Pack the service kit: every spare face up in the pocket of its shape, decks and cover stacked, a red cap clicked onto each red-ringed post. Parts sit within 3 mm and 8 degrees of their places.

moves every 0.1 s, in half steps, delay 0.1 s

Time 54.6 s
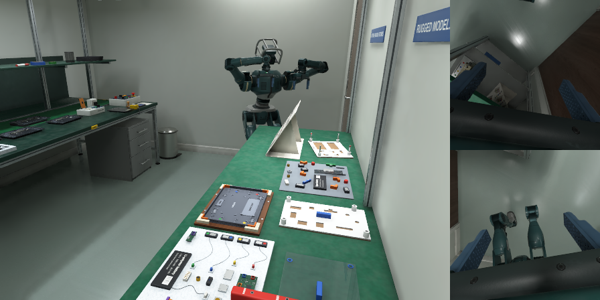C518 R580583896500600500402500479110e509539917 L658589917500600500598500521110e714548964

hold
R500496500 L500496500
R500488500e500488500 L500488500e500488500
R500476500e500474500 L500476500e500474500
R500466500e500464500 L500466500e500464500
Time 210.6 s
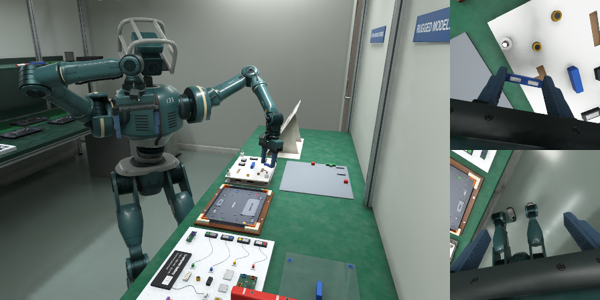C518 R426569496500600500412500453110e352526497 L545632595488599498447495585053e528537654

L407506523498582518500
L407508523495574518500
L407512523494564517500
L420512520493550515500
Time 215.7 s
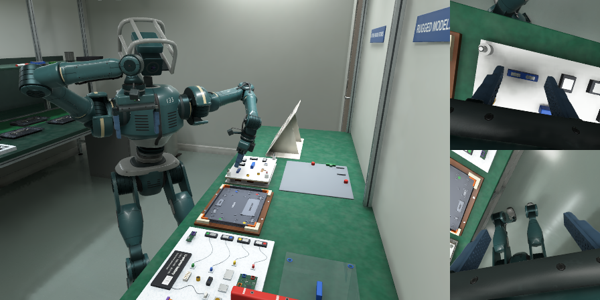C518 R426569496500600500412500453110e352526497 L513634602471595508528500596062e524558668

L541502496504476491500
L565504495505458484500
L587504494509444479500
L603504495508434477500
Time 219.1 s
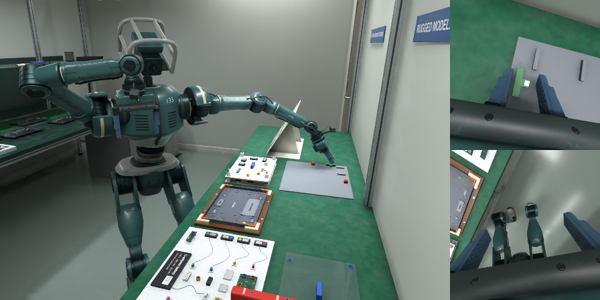C518 R426569496500600500412500453110e352526497 L638643636557581485474499403036e538569649

hold
hold
L500504500500502500500
L501510503502504501500
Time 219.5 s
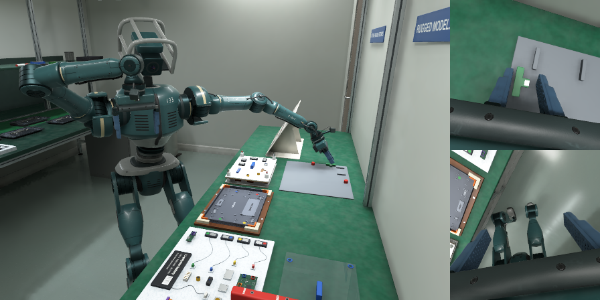C518 R426569496500600500412500453110e352526497 L638643636557581484474499403036e538569649

L501514503
L502516501
L499514502
L499512502
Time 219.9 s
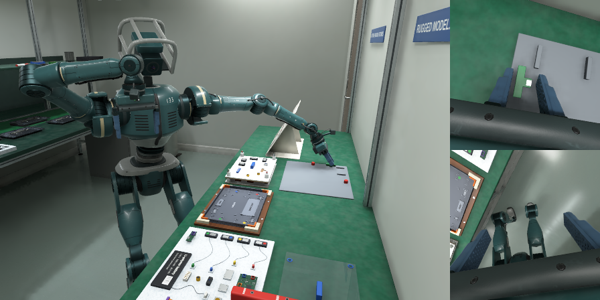C518 R426569496500600500412500453110e352526497 L638646636556581484473500404036e539571647

hold
L501502498
hold
L500500500500500500464
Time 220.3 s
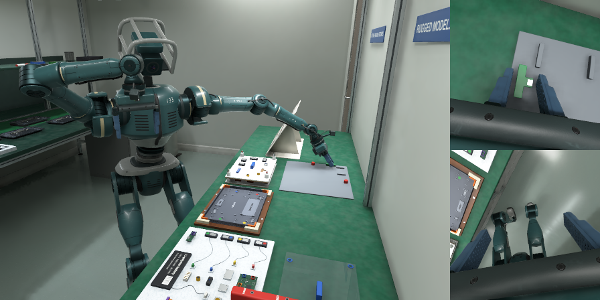C518 R426569496500600500412500453110e352526497 L638647636556581484473500404036e539571646

hold
L500502500
hold
hold
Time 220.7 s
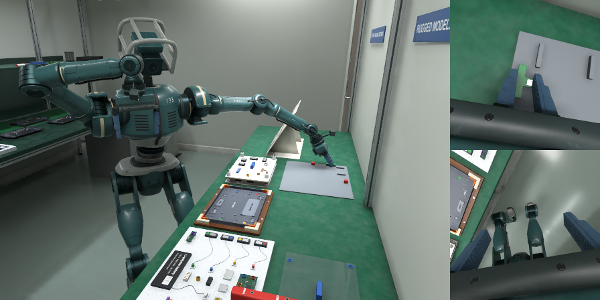C518 R426569496500600500412500453110e352526497 L638647636556581484473500404023e539571646

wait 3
L498482499
L492464495499498502500
L465464484493488510500
L440470471489478517500
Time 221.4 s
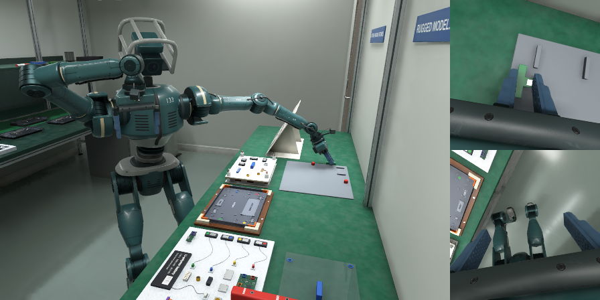C518 R426569496500600500412500453110e352526497 L637644636556582484473500404023e538569649

L416470465486468522500e465458554
L394466465483460530500
L381464471483450534500
L375464479485444538500
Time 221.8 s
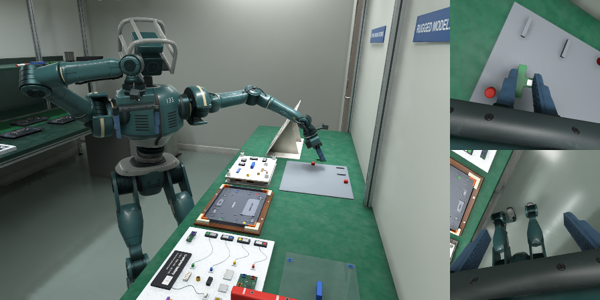C518 R426569496500600500412500453110e352526497 L620637629545588487497487401023e530560661

L376466493488440537500
L375466505489438538500
L375466517493440536500e453466536
L377466528498446532500
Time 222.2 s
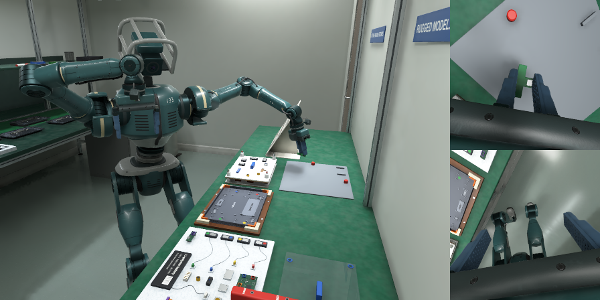C518 R426569496500600500412500453110e352526497 L593629627525597494544483412023e521550669

L385466535499454528500
L395470541502462523500
L415474540502472518500e442472527
L431480536501480513500e447490527
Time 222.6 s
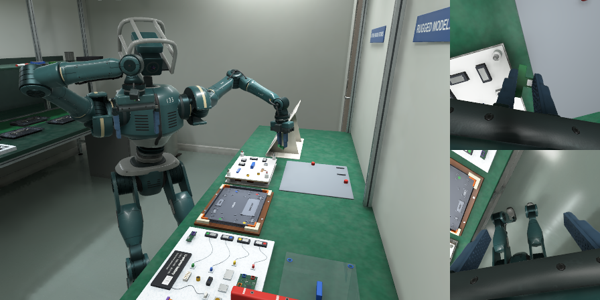C518 R426569496500600500412500453110e352526497 L568621634508600499574493433023e508542677

L448486528501486510500
L465490520500490507500
L482494512
hold
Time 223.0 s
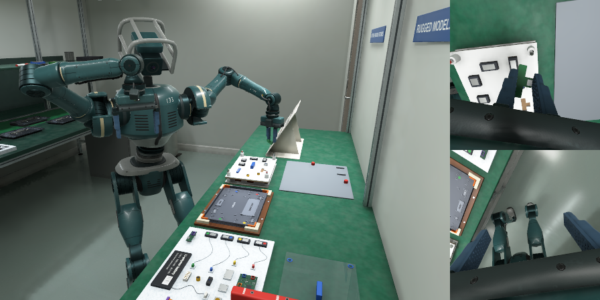C518 R426569496500600500412500453110e352526497 L556618640501600500582499443023e498539681

hold
hold
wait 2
L502500501
hold
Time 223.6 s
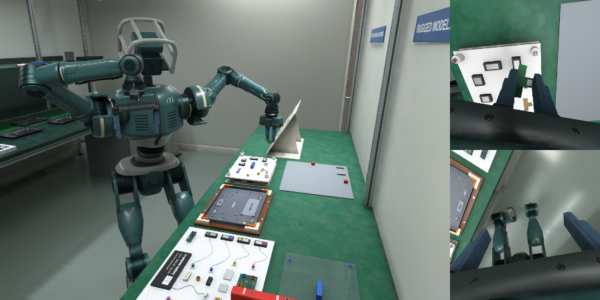C518 R426569496500600500412500453110e352526497 L556617640500600500582500443023e498539681

hold
hold
B502498498
B508491495
L498498499 B516483492
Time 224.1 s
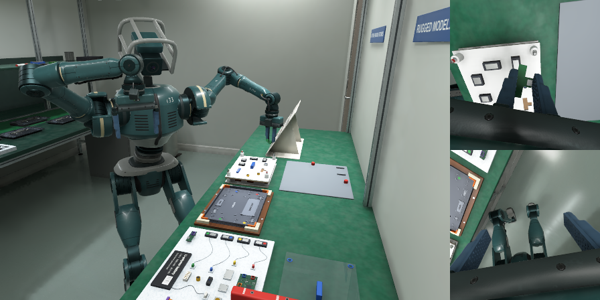C518 R426569495500600500411500454110e352526496 L556618639500600499582500442023e498539681

B523476488
B528472485
B530469484
B531468484
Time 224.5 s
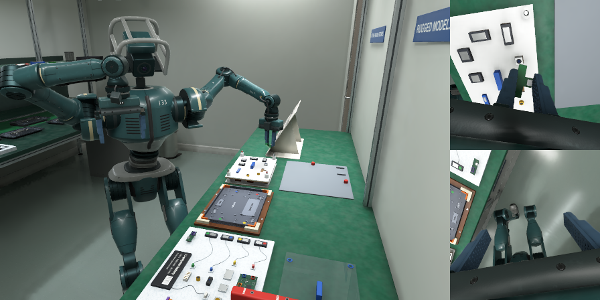C518 R417569480500600500410500457110e344526486 L552617619500600499580500439023e496539665

B529471485
B525475486
B519481489
B512488494
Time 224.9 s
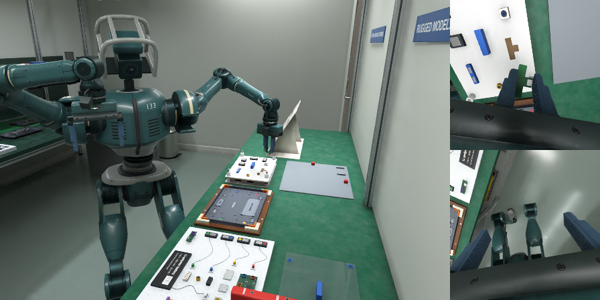C518 R406569463500600501408500461110e333526472 L547617596500600500577500436023e494539644

B505494498
B506495497
B516489492
B529480486
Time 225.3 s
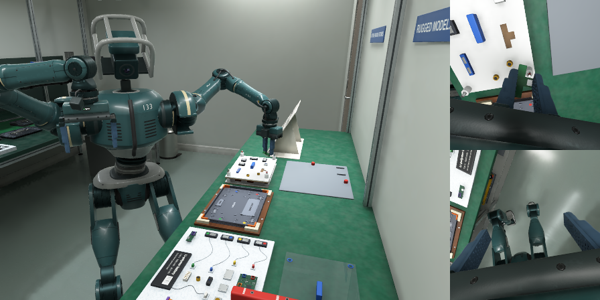C518 R403569459500600500407500462110e330526468 L546617590500600499576499435023e493539637

B538473482
B542470481
B542470481
B538473483
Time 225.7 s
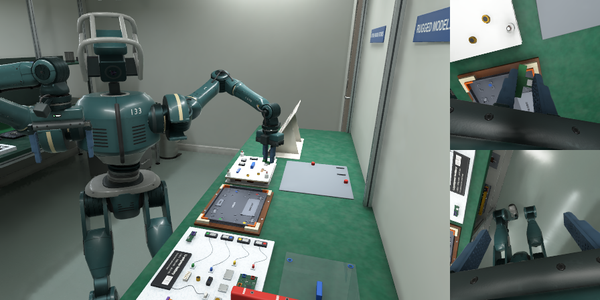C518 R392569438500600500405500467110e321526453 L542617562500600500572500431023e492539614

B529479486
B518487491
B507496497
hold
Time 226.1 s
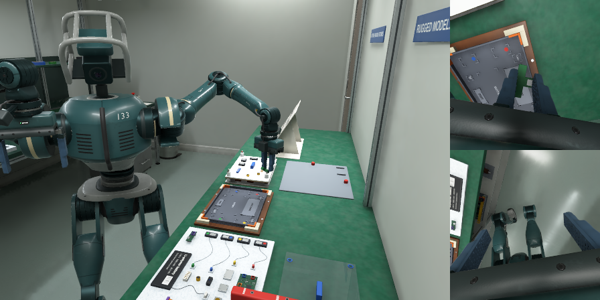C518 R384569425500600501404500471110e312526441 L539617542500600500570500428023e490539594

hold
hold
hold
hold
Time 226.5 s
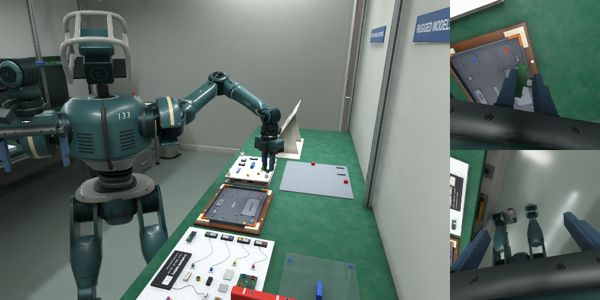C518 R385569426500600500404500471110e313526441 L539617543500600499570500428023e490539594

hold
L502506518506496499500
L504512541512490496500
L509518568517484492500
L510524592524480489500
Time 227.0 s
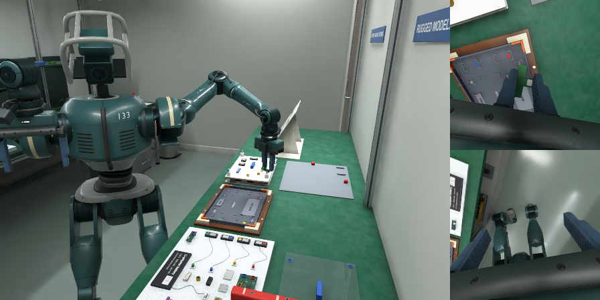C518 R385569425500600500404500471110e312526441 L540619547501600504572502431023e489538594

L512528610529474485500e486484500
L514532621533470483500
L516534630532470480500
L514532629533472478500e502492494
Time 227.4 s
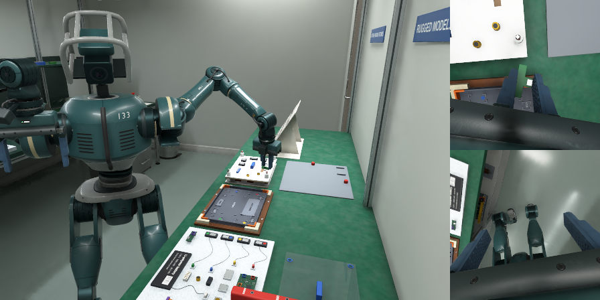C518 R385569425500600500404500471110e312526441 L542625571508596525585507447023e486533594

L513528616530476479500
L512526603525478480500
L511522586521482483500
L509520568517486485500
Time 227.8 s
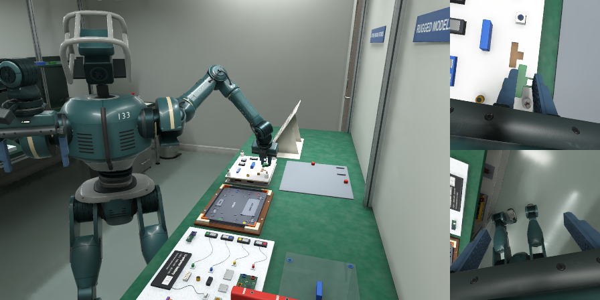C518 R385569425500600500404500471110e312526441 L545632597515587548594503466023e487533593

L505522537510492492500
L502524511
L500516500
hold
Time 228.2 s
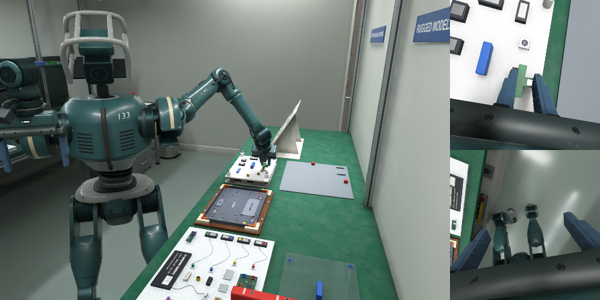C518 R385569425500600500404500471110e312526441 L546637606516581556596499473023e491536592

hold
L496502500
L493506500
L490506501
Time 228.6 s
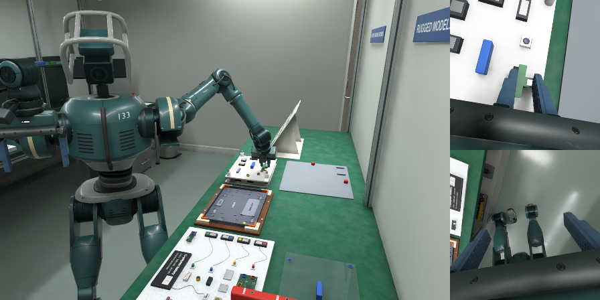C518 R385569425500600500404500471110e312526441 L545638606516581556596499473023e491536592

L490506501
L494510501
L497516501
L500514500e505512503
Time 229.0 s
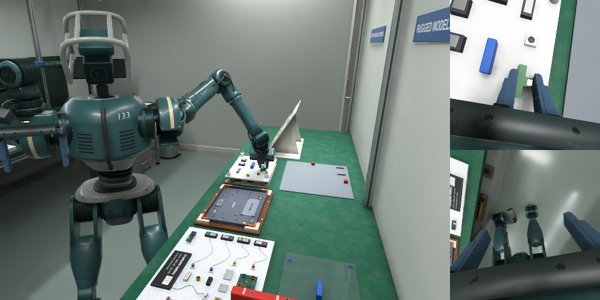C518 R385569425500600500404500471110e313526441 L544640606516581556596499473023e491536592

L500510500e502512504
L500506500
hold
hold
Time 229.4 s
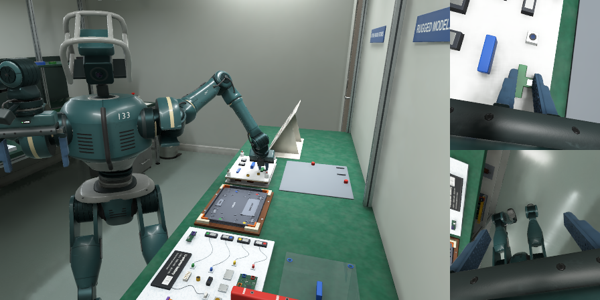C518 R385569425500600500404500471110e313526441 L544642606516581556596499473023e492538593

L500500500500500500510
L500500500500500500509
hold
hold
L499490497
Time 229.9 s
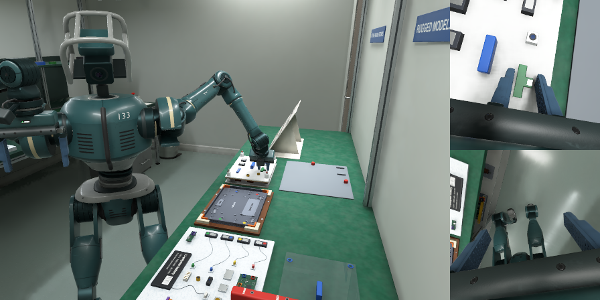C518 R385569425500600500404500471110e313526441 L544642606516581556596499473032e492538593

L501474491501502503500
L502472468498508506500
L505486429495516508500
L507496397493522510532
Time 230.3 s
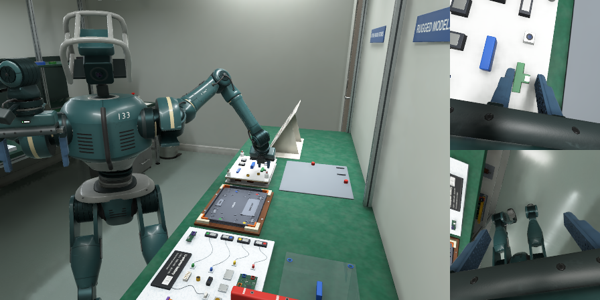C518 R385569425500600500404500471110e313526441 L544638603516582555595501470032e491536592

L509500380492528512500
L507502371492530512500e533518483
L507502371491532511500
L509502368491534511500
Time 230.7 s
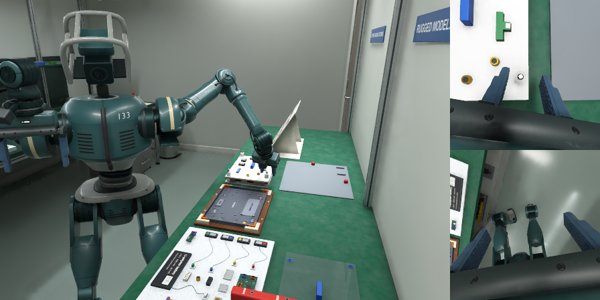C518 R385569425500600500404500471110e313526441 L546637578520586547587507452051e496537588

L509502372492534509500
L509502372492534509500
L509502372492534509500
L508502370493536507500e545546460
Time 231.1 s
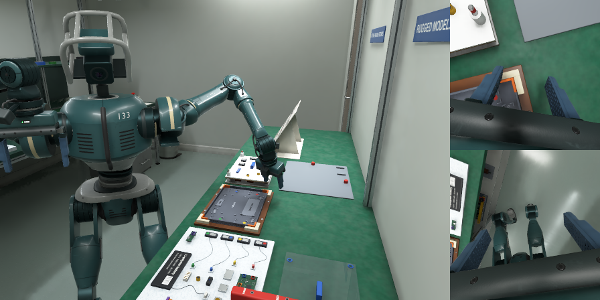C518 R385569425500600500404500471110e312526441 L548637549524590536571509430064e506543582

L509502368492536505500e544554457
L510500371492536505500
L510500371493536503500
L507502371494536501500
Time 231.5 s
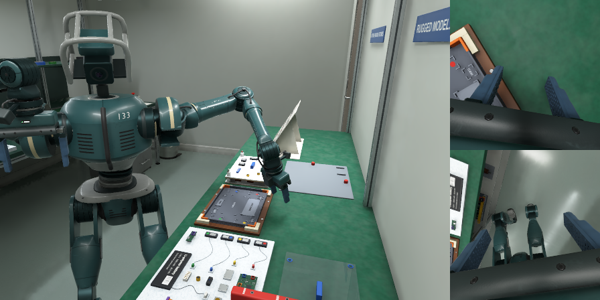C518 R385569425500600500404500471110e312526441 L551637521528593524549508413064e516553572

L508502370494536501500
L510500371494536501500
L508498370494536498500
L508498370495536497500
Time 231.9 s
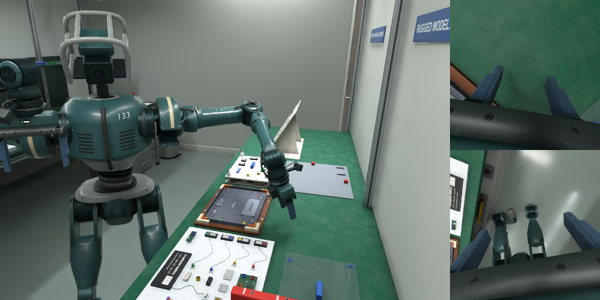C518 R385569425500600500404500471110e312526441 L553637492531594512523505403064e523565556

L508500370496536495500
L510500371494536494500
L510500371494536494500e497532405
L509502372497532493500
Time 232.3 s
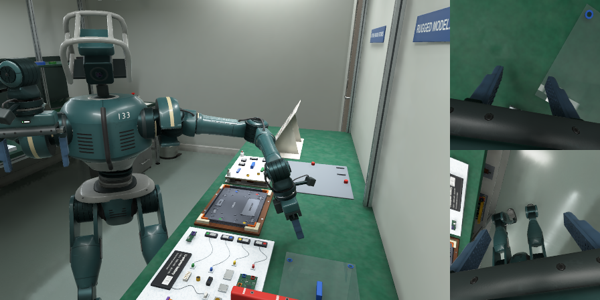C518 R385569425500600500404500471110e313526441 L555637463535594500495501400064e525577537

L509504372497526493500
L508508377497520493500
L508508384497514493500
L509510398498510496500
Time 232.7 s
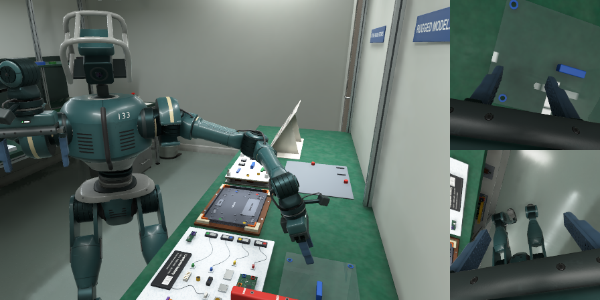C518 R385569425500600500404500471110e313526441 L557637435538592491475501403064e521583513

L507512416499506497500
L506514442
L504518472
L504516491
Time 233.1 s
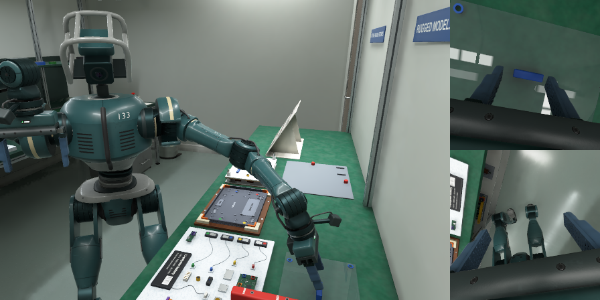C518 R385569425500600500404500471110e313526441 L559640416538592489470501405064e511584492

hold
hold
hold
hold
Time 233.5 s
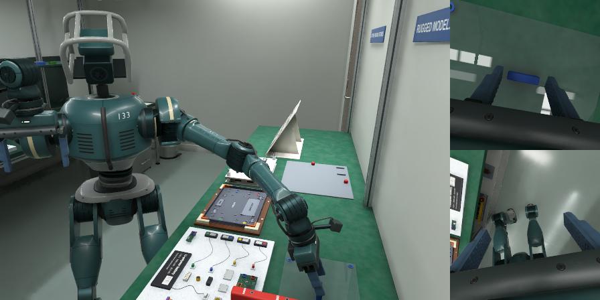C518 R385569425500600500404500471110e313526441 L559642415539591488470501405064e510585490

L504504500
L506510499
L504514498
L501514498
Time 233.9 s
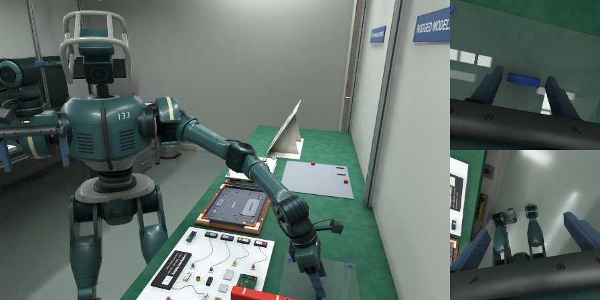C518 R385569425500600500404500471110e313526441 L560643415539591488470501405064e509585490

L500516500
L499516502
L500514500
L500510500
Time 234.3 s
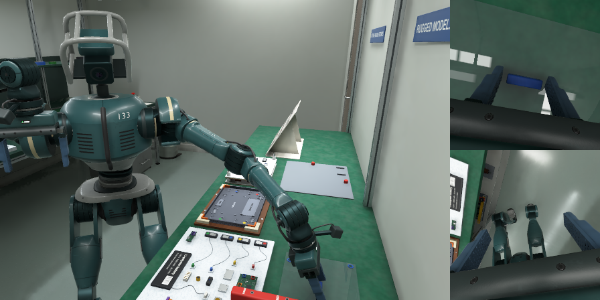C518 R385569425500600500404500471110e312526441 L560647415539591488470501405064e508587489

hold
hold
hold
L500500500500500500460
L500500500500500500460
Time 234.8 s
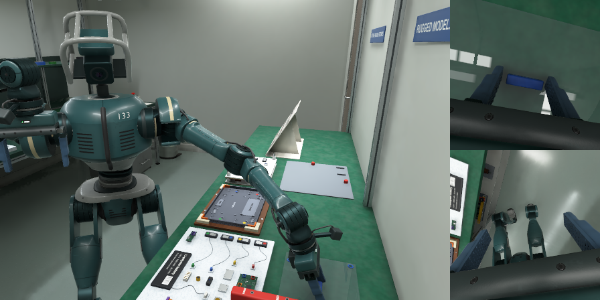C518 R385569425500600500404500471110e312526441 L560648415539591488470501405064e508587489

L500502500500500500460
L500502500500500500490
L500502500500500500490
L500502500500500500490
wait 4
L500484500
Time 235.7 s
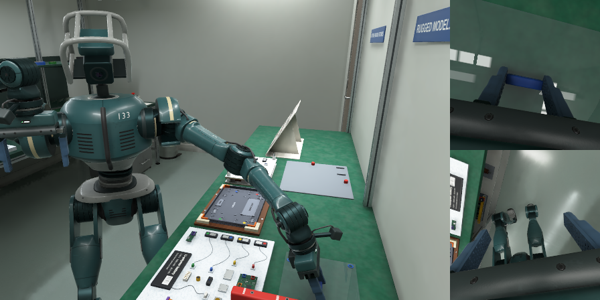C518 R385569425500600500404500471110e313526441 L560648415539591488470500405052e508587489

L500466500
L503438499
L501422498
L501408498
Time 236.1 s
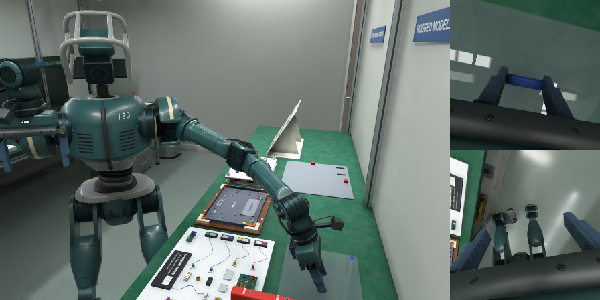C518 R385569425500600500404500471110e313526441 L560638415539591488470501405052e510584490

L498402499
L501398503498498499500
L499402509497494501500
L496430540495480508500
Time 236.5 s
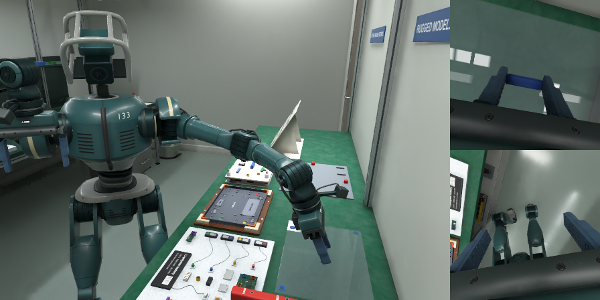C518 R385569425500600500404500471110e313526441 L560617415539591488471500404052e513576492

L491462573489464514500
L490486593486454517500
L485498600487452520500
L484502602490450520500
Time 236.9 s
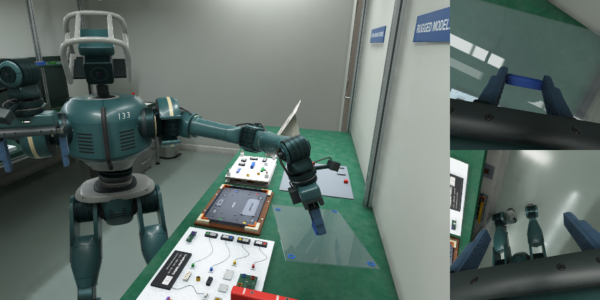C518 R385569425500600500404500471110e312526441 L557610431532594490499490401052e520574505

L486502603490448520500
L487502601490448520500
L486502603492448519500
L484502602495448518500
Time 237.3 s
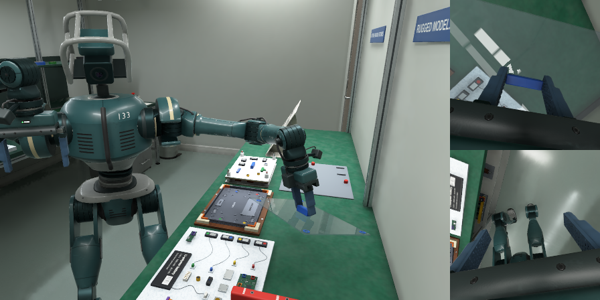C518 R385569425500600500404500471110e312526441 L554610454523597492538484409052e525574526

L484502602495448518500
L486502603495446518500
L487500601498446518500
L485500600499448516500
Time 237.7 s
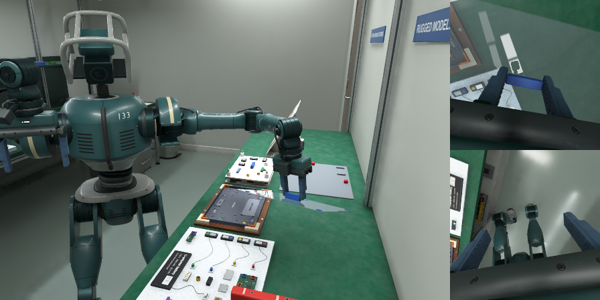C518 R385569425500600500404500471110e312526441 L550610476512599496573488432052e525569547

L484500602500448514500
L486500603502446516500e469460578
L487500601504446517500e465468573
L487500601505446515500
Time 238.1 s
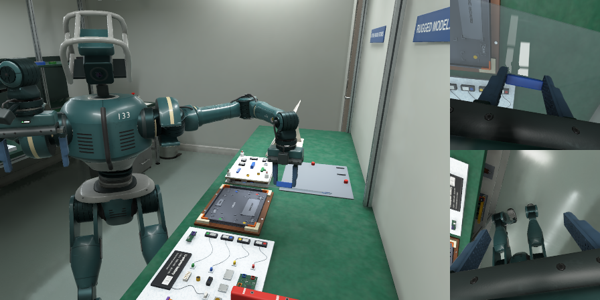C518 R385569425500600500404500471110e312526441 L547611498501600499594498467052e519559566

L485500600506448513500
L485500600507450512500
L487502601508450513500e452474555
L487502601510452511500e454480549
